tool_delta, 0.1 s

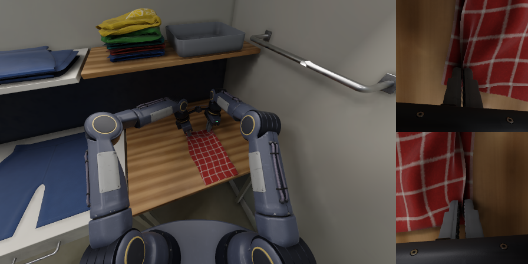R 61 607 586, -18 98 -5, -34 -1 94, 7. L -51 607 548, 18 98 6, 33 0 -94, 3. Base. Head 0 47. Camera 1382, 0 73 68, 100 0 0

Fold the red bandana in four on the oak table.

R500498502501500500501 L499501501500500500503 B500500500
